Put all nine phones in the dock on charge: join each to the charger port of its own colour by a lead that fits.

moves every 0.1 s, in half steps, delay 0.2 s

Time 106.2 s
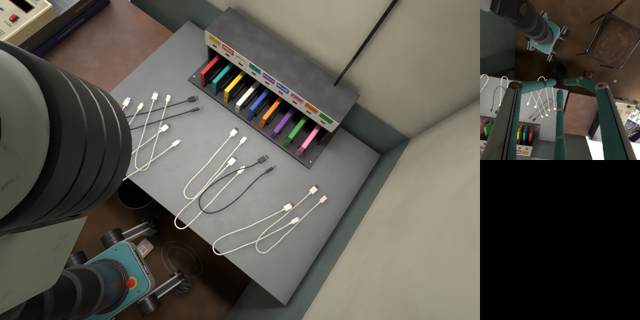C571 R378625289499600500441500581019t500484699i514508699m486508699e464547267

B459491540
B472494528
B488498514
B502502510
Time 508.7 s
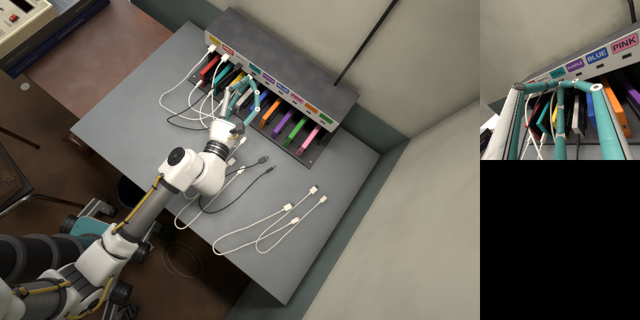C571 R521675366537504593547586478004t500491699i506503698m492506699e425675238

hold
hold
hold
hold
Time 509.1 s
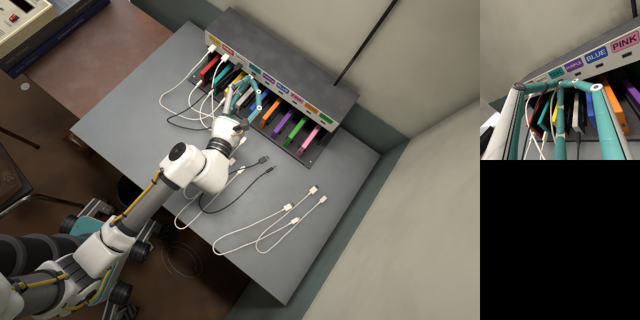C571 R521675366536508593544586475004t500491699i506503698m492506699e424675240

R498496501500502500500
R497496503
hold
R499498502500498500500
R501498502
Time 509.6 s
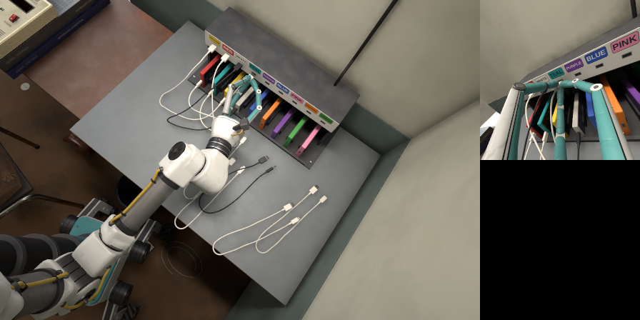C571 R522675366537509593544586475004t500491699i506503698m492506699e423675241

R501498504500496500500
R501498504500494500500
R501496504500494500500
Rt500507498i494497498m508494497
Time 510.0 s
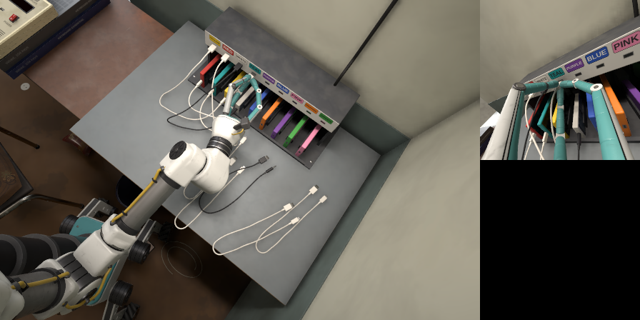C571 R522675367535509593544586475004t500491699i505503698m492506699e426675240

Rt500508498i493496498m509493496
Rt500509497i492495497m510493495
Ri491495497m511492495
R498498501
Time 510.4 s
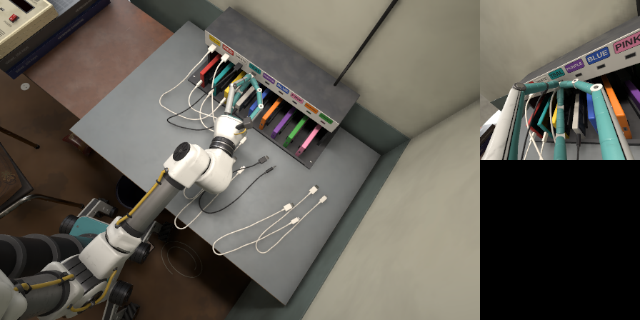C571 R522675367533509594545586476003t500491699i505503698m492506699e428675240

hold
hold
R501498502503496503500t500513495i486492493m516489492
R502498501506492507500t500515494i484491492m518488491
R505500503509488508500m519488491
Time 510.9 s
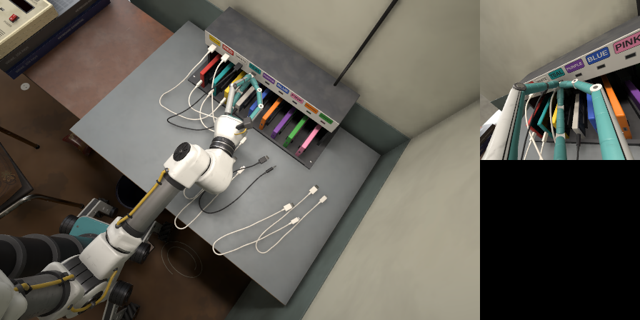C571 R522675367533509594545586476002t500491699i504503698m493506699e428675239

R507498502507484508500
R507498502506484507500
R507496502504486505500
R506496505503490503500
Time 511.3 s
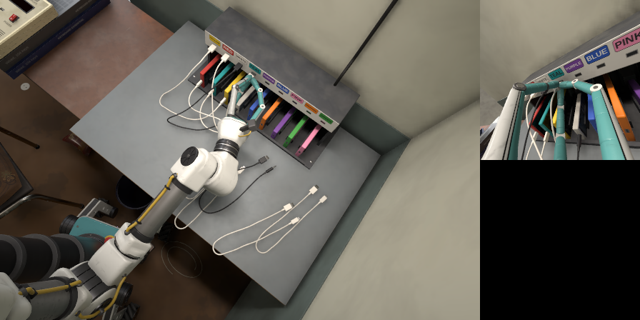C571 R523675367527506596542589482001t500492698i504503697m493506699e437674234

R504496505502492501500
R502496506
hold
hold
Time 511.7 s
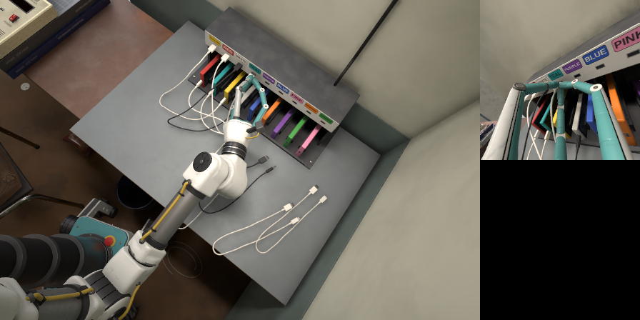C571 R523675367521505598542590486001t500493698i503503697m493506699e442673231

hold
hold
R497496503500506500500t500513495i487491494m517488492
R494496502500510500500t500512496i488492495m516488493
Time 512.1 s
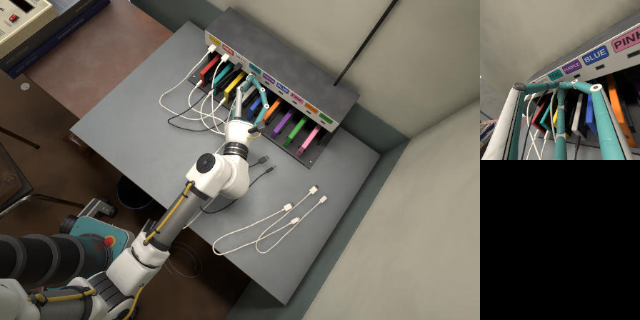C571 R523675367520505598542590487001t500493698i503503697m493507699e443673231

R491496498500512500500m515488493
R491496497500514500500t500511496i489493495m515489493
R491496497500514500500
R491496497500514500500t500509497i491494497m512490495
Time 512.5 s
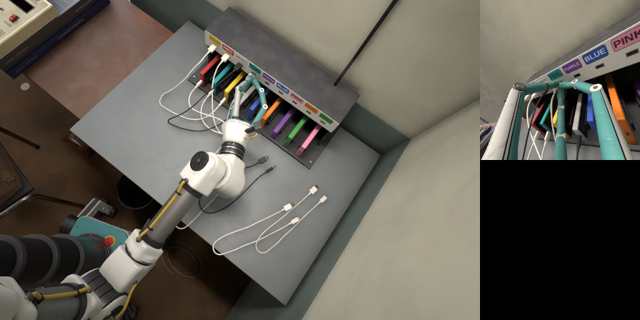C571 R523675367525505597541590485001t500492698i503502697m493506699e439674233

R493496496t500507498i494496498m509492496
hold
hold
hold
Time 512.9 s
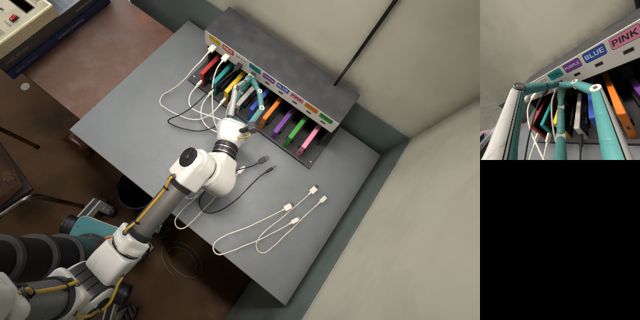C571 R523675367531505595540590482002t500492699i503502698m493507699e431675236

hold
R498496499
hold
R500496500
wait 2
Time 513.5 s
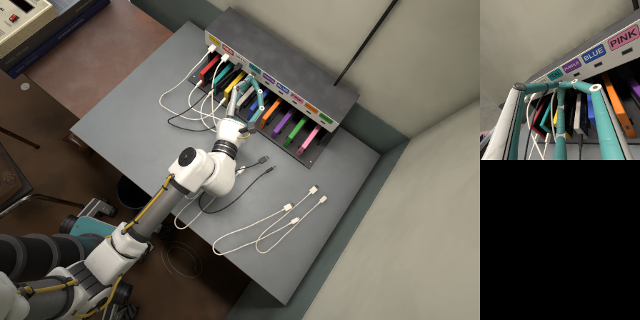C571 R523675366531505595540590482002t500492699i503502698m493506699e431675236

R501496502
hold
hold
hold
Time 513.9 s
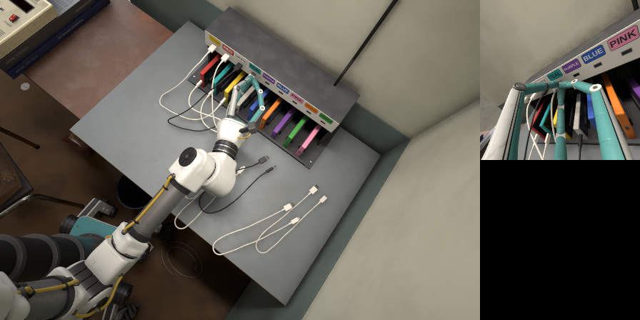C571 R523675366531505595540590482002t500492699i503502698m493506699e431675237

Rt500509497i491495497m512491495
Rt500511496i490494495m513490494
Ri489493495m514489493
hold
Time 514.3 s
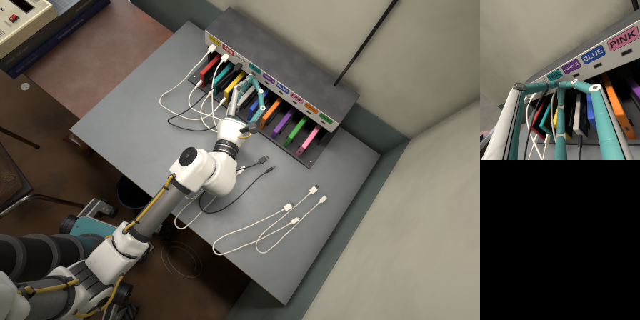C571 R523675367531505595540590482001t500492699i503502698m493506699e431675237

Rt500511496
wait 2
R499498502502500501500
R499498502503500503500
R499498502504500507500
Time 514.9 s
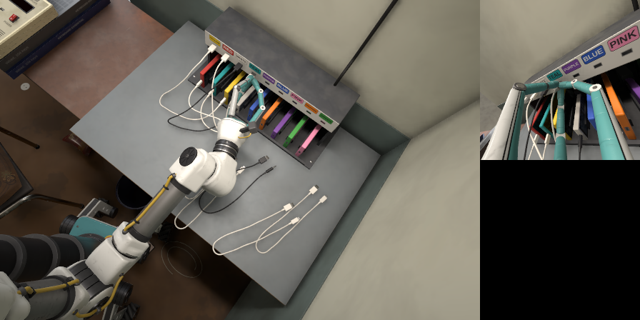C571 R523675367531505595540590482001t500492699i503502697m493506699e431675237

R499498504504500507500
hold
R499498504
hold
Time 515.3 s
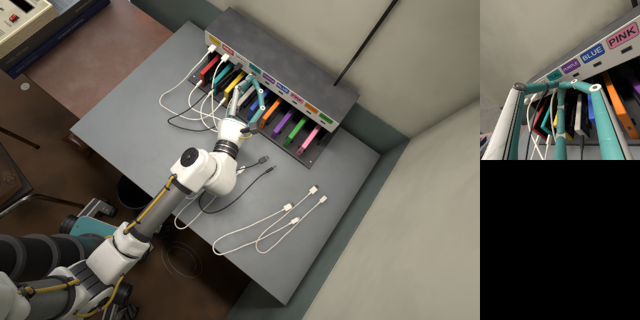C571 R523675367531504595537592484001t500492698i503502697m493506699e431675237

R499498504
hold
hold
hold
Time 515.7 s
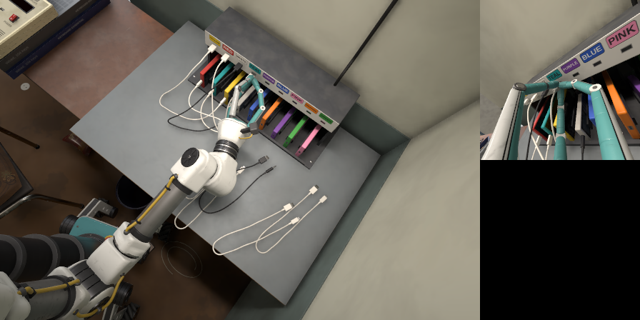C571 R523675367531504595536592484001t500492698i503502697m493506699e432675237

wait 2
R499496504502500501500t500514495i486492494m517488492
R502496506i486492493m518487491
R502496506502500501500
R502496508502500501500
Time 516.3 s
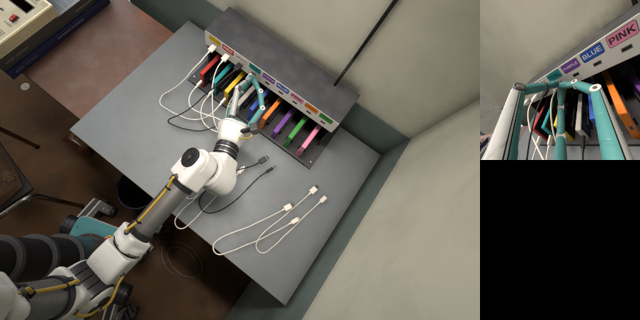C571 R523675367531504595536592485001t500492698i503502697m494506699e432675237

R502496508503500503500m518487492
hold
R500496508
R501496510
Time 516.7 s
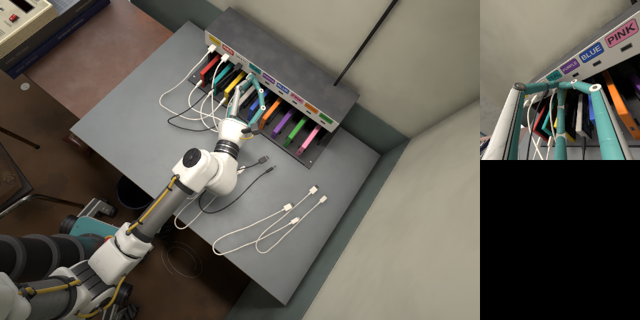C571 R524675367531503595534593486000t500492698i502501696m494506698e432675237

hold
hold
hold
hold
hold
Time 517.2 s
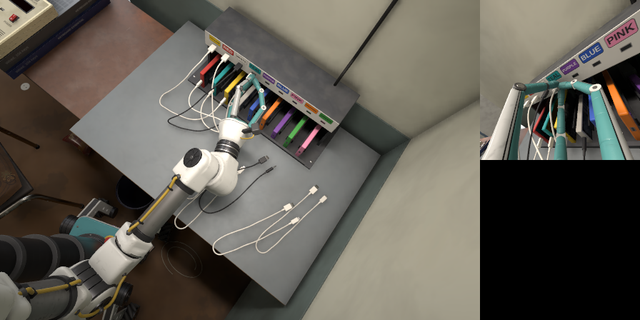C571 R524675368531503595534593486000t500492698i501501696m495507698e433675237

R500498508501500502500
R501498510
R501498510502500501500
R500500513
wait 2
R499498511
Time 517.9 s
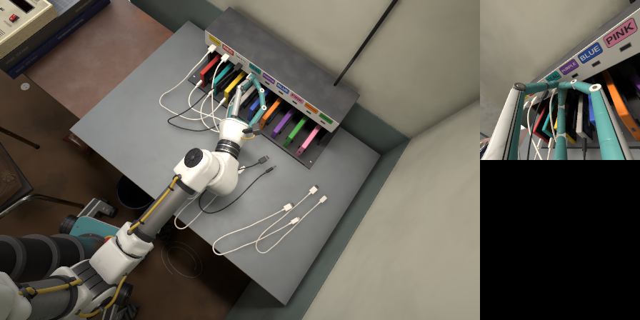C571 R524675368531502595533593487000t500492698i501501696m495507698e433675237

hold
hold
R498498507
R497498503m516487492
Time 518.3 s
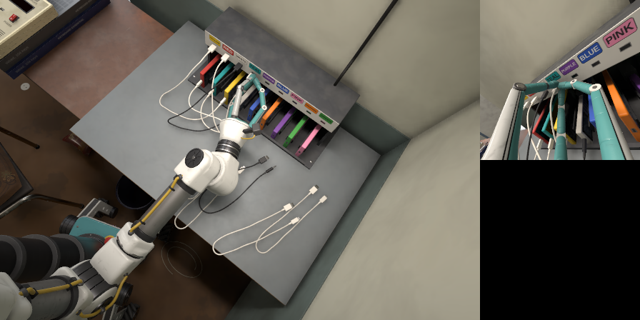C571 R525675368531502595533594488000t500492698i501500696m495507698e433675237

R496498501t500509497i493497498m510490495
R496498499t500500499i504503502m500496499
Rt500493501i511507504m493500501
Rt500493501i512508504m491501501
Rt500493501m491501501
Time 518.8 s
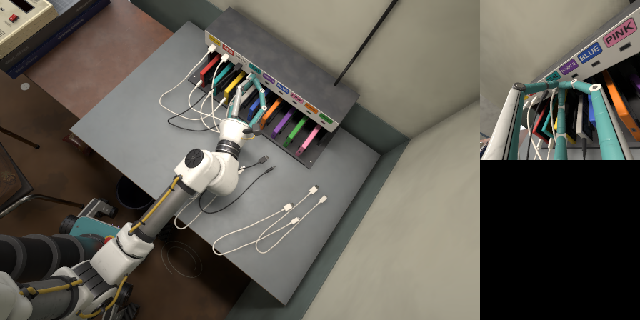C571 R524675368531502595533594487005t500489698i506503698m493507698e433675237

Rt500498500i503502500
Rm499500500
Rt500501500m501500500
Rm502500500
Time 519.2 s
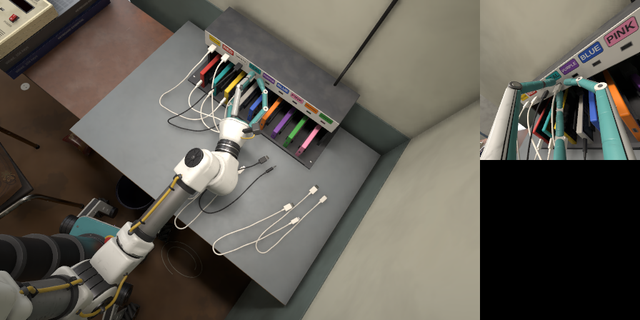C571 R524675368531502595533594487020t500484699i514508699m485508699e433675237

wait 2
R498496499t500497500i502501500m497501500
Rm497501500
Rt500498500
hold
R497496497
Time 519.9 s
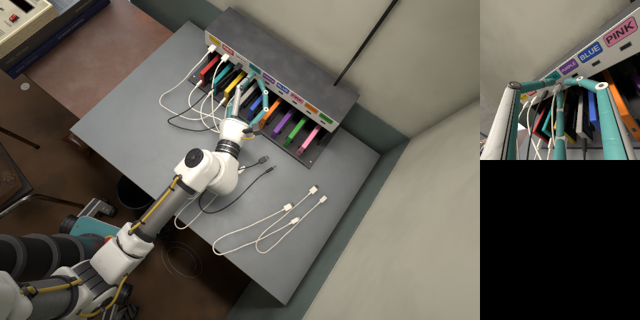C571 R524675368531502595533594487023t500482699i515509699m484509699e433675237

R496496495
R495496489
R489498484
R484496480496502493500
R479496479490504480500
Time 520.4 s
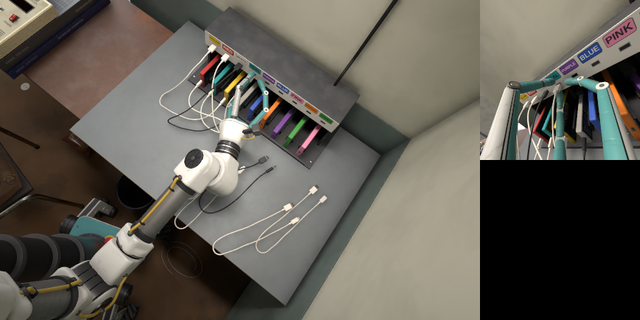C571 R524675367531502595533594487024t500482699i515509699m484509699e433675236

R480494481484506467500
R481496487480506460500
R484494494479506458500
R487496498479506456500
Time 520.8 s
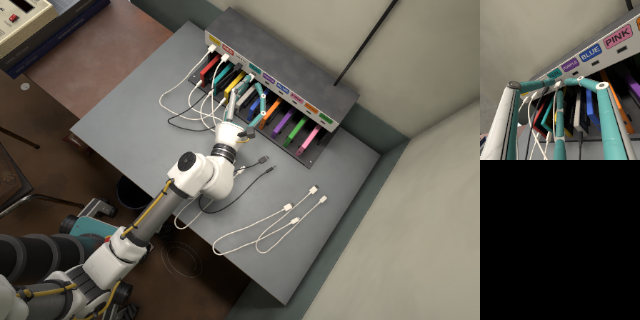C571 R522675364533504594543588481024t500482699i515509699m484509699e428675234

R490496501479506456500
R490496501479508456500
R490496503479508456500
R490496503479508456500
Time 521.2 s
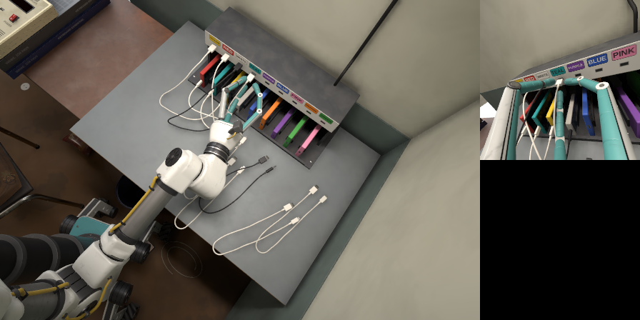C571 R520675364537507593559575471024t500482699i515509699m484509699e425675235

R490496503479506456500
R490496503479506456500
R490498503479506456500
R491498505479506456500
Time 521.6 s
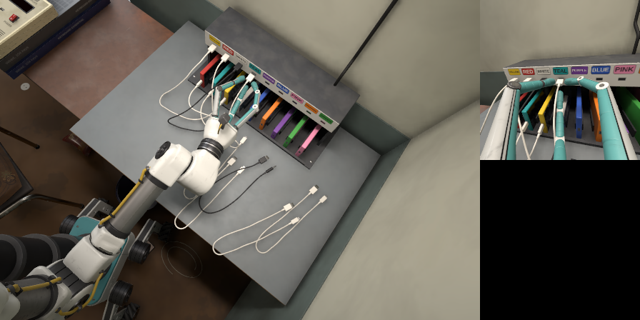C571 R519675364543509590575552459024t500482699i515509699m484509699e419675238

R491496505481506456500
R491496505481506456500
R492496502479508456500
R492498502479508456500
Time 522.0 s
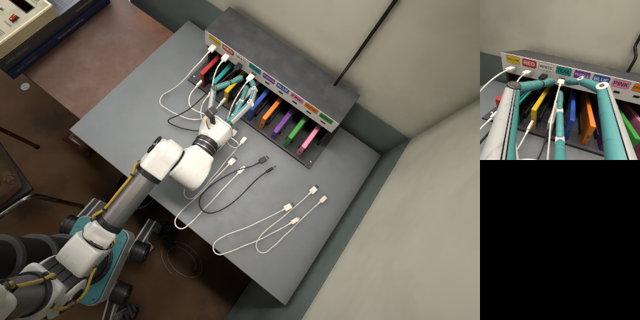C571 R519675365548509587583528452024t500482699i515509699m484509699e416675240

R490500503483506463500
R492498500489504476500
R496498499
hold
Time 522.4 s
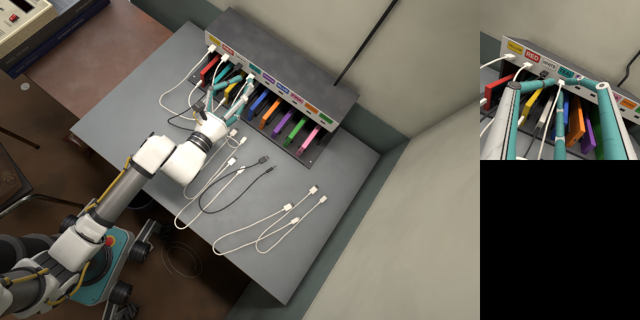C571 R518675365553507585585506447024t500482699i515509699m484509699e413674242

R498498499499500498500
hold
hold
hold
R499498498t500501500i499499500m502499500
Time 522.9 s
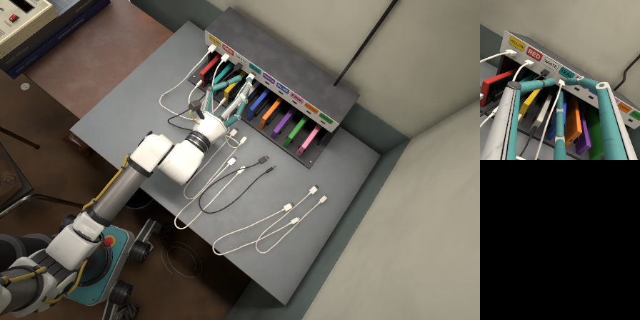C571 R518676365554507584584500446024t500482699i515509699m484509699e412674242

R503500497t500507498i491494497m510495497
R503500495t500502500i499499500m502499500
Rt500505499i494496498m506496498
Rt500499501i503502501m497502501
Rt500499501i502501501
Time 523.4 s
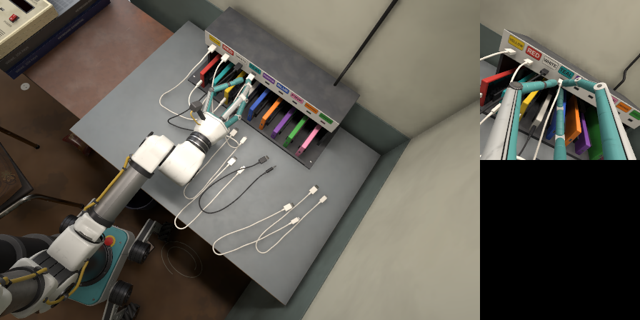C571 R519676365554507584584500446014t500485699i511506698m489506698e412674242

Rt500503501i499500502m501499502
Rm502498501
Rt500505500i496498500m504498500
Rt500504499i495497498m505498498
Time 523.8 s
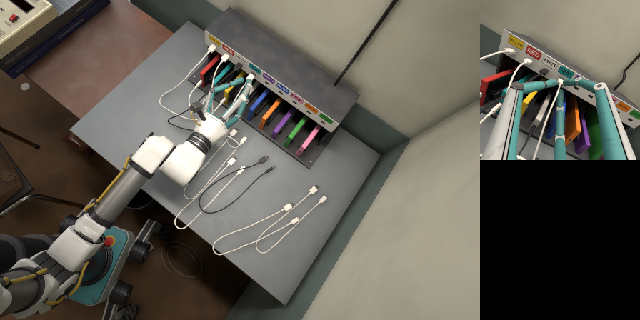C571 R519676365554507584584500446012t500488700i511506700m489506700e413674242

Rt500511496i486492494m514492494
Rt500500501i500500501m500500501
Rt500498501
hold
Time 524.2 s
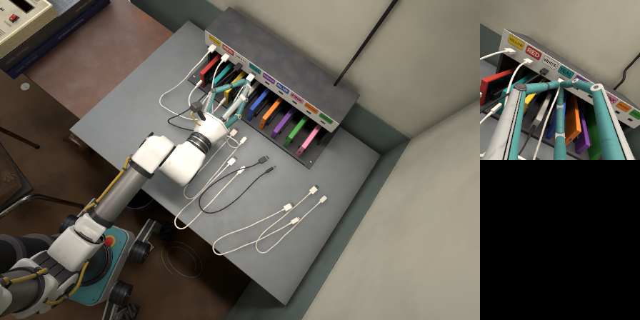C571 R519676364554507584584500446005t500491700i507504700m492505700e413674242

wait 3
R501496502
R501496504
R501494504
R501494504
R504494505
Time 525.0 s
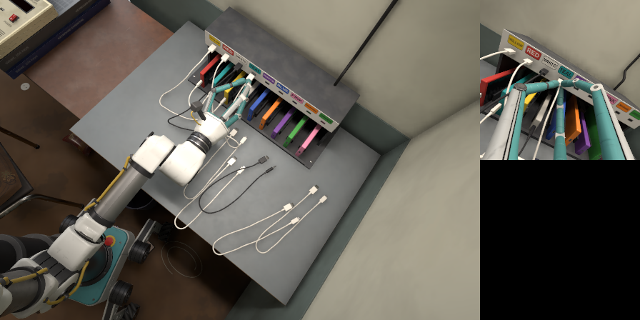C571 R519676365554507584584500446005t500491700i508504700m492505700e413674242

R504494507
R507494508
R507494510t500505500i495497500m505497500
R510494512
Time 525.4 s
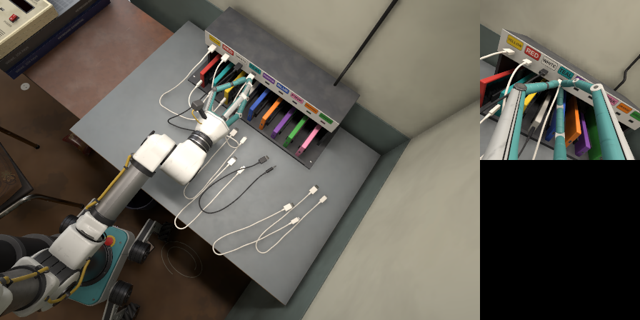C571 R519676365554507584584500446005t500491699i508504700m492505700e413674243

R510494512i499500499m506497499
R510494514t500506498i490494496m510495496
R513494515t500516494i478488490m521488490
R513492515t500524489i468482483m532482483
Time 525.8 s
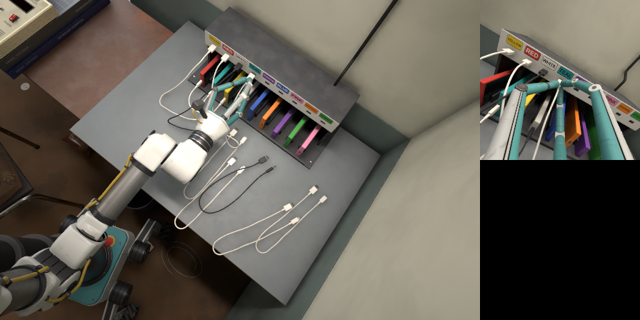C571 R520676366553507584584500446003t500493700i507504700m493504701e414675243

R510494514t500526488i466482481m534480481
R512494513
hold
hold
